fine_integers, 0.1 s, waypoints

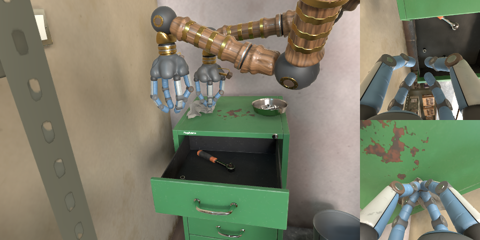R 811 73 906, 6 1 -100, 46 89 4, 5, tips 0 -11 179, 13 0 180, 0 13 180, -14 1 179. L 631 314 994, 0 0 -100, 0 -100 0, 36, tips 0 28 179, 27 0 179, 0 -28 179, -28 0 179. Camera -195 620 1297, 86 -34 -38, -40 -91 -10
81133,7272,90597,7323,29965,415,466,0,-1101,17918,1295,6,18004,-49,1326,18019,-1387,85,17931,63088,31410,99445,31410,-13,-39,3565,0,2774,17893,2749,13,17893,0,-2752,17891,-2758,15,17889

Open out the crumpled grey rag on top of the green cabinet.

79537,7157,90681,10709,29189,276,0,0,684,16850,-1359,-30,16270,23,-1407,16272,1108,37,16305,63100,31422,99434,31417,-13,-21,3521,0,2778,17892,2787,1,17909,3,-2790,17907,-2795,3,17905
